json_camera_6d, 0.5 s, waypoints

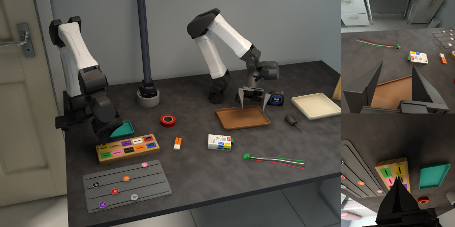R -240 103 1167, 24 73 64, -34 -55 76, 1. L 313 -20 1254, -17 93 -31, -98 -14 10, 75. Camera 853, 3 -79 -61
{"right": {"position": [-0.240, 0.103, 1.167], "rotation": [-0.907, 0.405, -0.115, -0.343, -0.554, 0.759], "gripper": 0.001}, "left": {"position": [0.313, -0.020, 1.254], "rotation": [-0.053, -0.326, -0.944, -0.984, -0.143, 0.104], "gripper": 0.075}}

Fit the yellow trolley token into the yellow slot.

{"right": {"position": [-0.242, 0.103, 1.173], "rotation": [-0.907, 0.405, -0.112, -0.340, -0.549, 0.764], "gripper": 0.000}, "left": {"position": [0.313, -0.020, 1.254], "rotation": [-0.053, -0.326, -0.944, -0.984, -0.143, 0.104], "gripper": 0.075}}
